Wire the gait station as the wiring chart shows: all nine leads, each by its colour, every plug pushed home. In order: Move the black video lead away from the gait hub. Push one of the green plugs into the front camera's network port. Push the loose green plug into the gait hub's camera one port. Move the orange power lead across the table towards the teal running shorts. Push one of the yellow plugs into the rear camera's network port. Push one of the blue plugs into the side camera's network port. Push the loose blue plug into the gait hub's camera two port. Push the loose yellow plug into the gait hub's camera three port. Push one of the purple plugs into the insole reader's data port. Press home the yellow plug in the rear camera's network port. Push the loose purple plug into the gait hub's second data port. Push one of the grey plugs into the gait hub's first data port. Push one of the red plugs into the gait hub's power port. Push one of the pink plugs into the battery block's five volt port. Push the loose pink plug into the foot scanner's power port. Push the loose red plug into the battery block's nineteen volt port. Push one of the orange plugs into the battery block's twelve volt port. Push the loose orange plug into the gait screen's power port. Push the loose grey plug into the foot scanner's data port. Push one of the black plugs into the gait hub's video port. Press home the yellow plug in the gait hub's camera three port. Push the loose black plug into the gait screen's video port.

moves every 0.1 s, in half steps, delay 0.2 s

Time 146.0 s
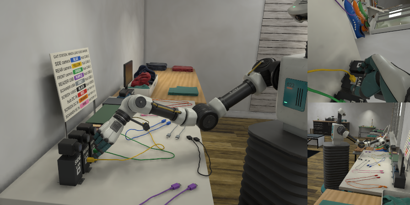C517 R454609458439579505490498401027t514518624i515577625m506543572r490541563l479540557e560584491

R545494611506542481500r500500502
R540500620506546481500
R539500621505546482500r500499501l500500501
R538500623504546481500t501500500
R538500623504546481500
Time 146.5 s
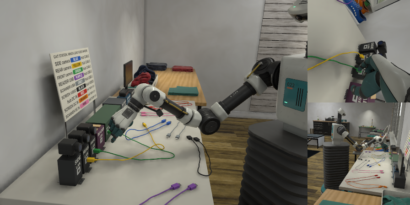C517 R468606485459587527456508411027t514518624i515577625m506543574r490541565l478540559e566594503

R537500620501548482500
R537500618503546483500
R537500618503546483500
R536500610503542486500
R532500597501532489500
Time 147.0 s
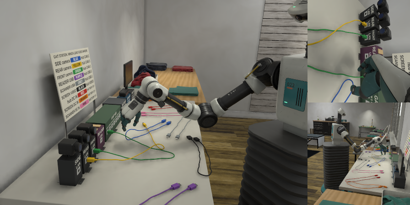C517 R479607521491591541423520440027t515518624i515577625m506543574r490540566l478539560e570593528

R523498568499518493500
R513496533
hold
hold
hold
